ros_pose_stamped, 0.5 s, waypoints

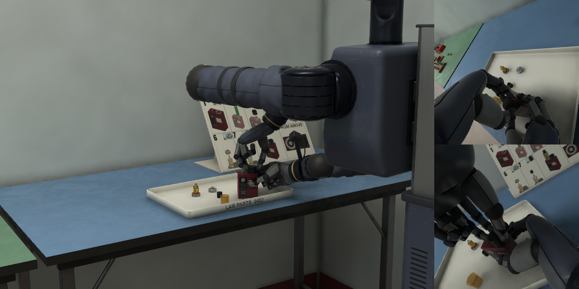R 510 -3 51, 54 73 -42, 80 -60 0, 23, tips 16 27 124, 25 64 126, 7 66 125, -10 43 56, -22 42 51. L 506 -7 99, 0 0 -100, -75 -66 0, 19, tips 16 -29 124, 24 -62 125, 6 -63 125, -10 -43 56, -22 -42 51. Base. Camera -810 1141 532, 77 -60 -21, -62 -79 -2
right_pose: {position: {x: 0.5100, y: -0.0033, z: 0.0511}, orientation: {x: -0.754, y: -0.379, z: -0.479, w: 0.241}}
right_gripper: {position: 0.0230}
right_thumb: {thumb_x: 0.0156, thumb_y: 0.0270, thumb_z: 0.1242}
right_index: {index_x: 0.0251, index_y: 0.0644, index_z: 0.1259}
right_middle: {middle_x: 0.0068, middle_y: 0.0656, middle_z: 0.1245}
right_ring: {ring_x: -0.0098, ring_y: 0.0430, ring_z: 0.0560}
right_little: {little_x: -0.0218, little_y: 0.0420, little_z: 0.0506}
left_pose: {position: {x: 0.5060, y: -0.0068, z: 0.0992}, orientation: {x: -0.912, y: 0.409, z: -0.002, w: 0.000}}
left_gripper: {position: 0.0188}
left_thumb: {thumb_x: 0.0155, thumb_y: -0.0289, thumb_z: 0.1236}
left_index: {index_x: 0.0238, index_y: -0.0623, index_z: 0.1249}
left_middle: {middle_x: 0.0057, middle_y: -0.0632, middle_z: 0.1251}
left_ring: {ring_x: -0.0101, ring_y: -0.0430, ring_z: 0.0558}
left_little: {little_x: -0.0222, little_y: -0.0423, little_z: 0.0508}
base: {forward: 0.0000, left: 0.0000, turn_left: 0.000}

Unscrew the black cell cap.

right_pose: {position: {x: 0.5103, y: -0.0032, z: 0.0511}, orientation: {x: -0.754, y: -0.379, z: -0.479, w: 0.242}}
right_gripper: {position: 0.0081}
right_thumb: {thumb_x: 0.0201, thumb_y: 0.0575, thumb_z: 0.1130}
right_index: {index_x: 0.0215, index_y: 0.0481, index_z: 0.1200}
right_middle: {middle_x: 0.0058, middle_y: 0.0517, middle_z: 0.1186}
right_ring: {ring_x: -0.0101, ring_y: 0.0424, ring_z: 0.0558}
right_little: {little_x: -0.0211, little_y: 0.0412, little_z: 0.0513}
left_pose: {position: {x: 0.5059, y: -0.0063, z: 0.0994}, orientation: {x: -0.899, y: 0.439, z: -0.002, w: 0.000}}
left_gripper: {position: 0.0254}
left_thumb: {thumb_x: 0.0155, thumb_y: -0.0248, thumb_z: 0.1236}
left_index: {index_x: 0.0243, index_y: -0.0663, index_z: 0.1248}
left_middle: {middle_x: 0.0057, middle_y: -0.0674, middle_z: 0.1250}
left_ring: {ring_x: -0.0102, ring_y: -0.0426, ring_z: 0.0558}
left_little: {little_x: -0.0218, little_y: -0.0424, little_z: 0.0509}
